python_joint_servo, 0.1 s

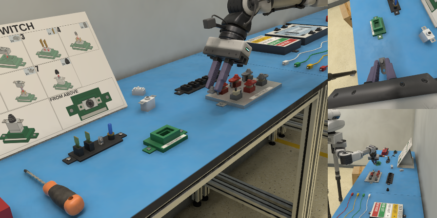R joints 66 95 -85 139 -72 56 -18, 555 147 85, 1 56 -83, 100 -3 -1, 17. Torso joints 556. Base. Camera 76 815 379, 65 -65 -40, -72 -69 -6
arm.servo_j([1.152, 1.664, -1.490, 2.432, -1.265, 0.983, -0.316])
arm.gripper.move(0.017)
torso.move(0.556)
base.move(0.000, 0.000, 0.000)

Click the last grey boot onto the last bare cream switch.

arm.servo_j([1.332, 1.606, -1.477, 2.400, -1.158, 1.104, -0.561])
arm.gripper.move(0.016)
